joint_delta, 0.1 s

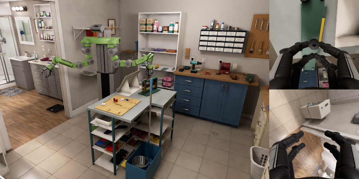R joints 38 -16 82 52 26 -87 25, 547 -554 265, 56 -43 -71, 56 -43 71, 53, tips 19 -34 146, 18 35 146, -18 35 146, -18 -34 146. L joints 89 20 62 36 106 164 85, 91 713 239, 0 -1 -100, -38 -93 1, 21, tips 18 18 146, 18 -19 146, -18 -5 146, -18 5 146. Torso joints 762. Base. Camera 2360 1094 896, -91 -23 -35, -25 97 1

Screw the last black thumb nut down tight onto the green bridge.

R500499500501499500501501t500500500i500500500m500500500r500500500 L553626324544532463585486t500485494i500522491m500523487r500477487 B500500500
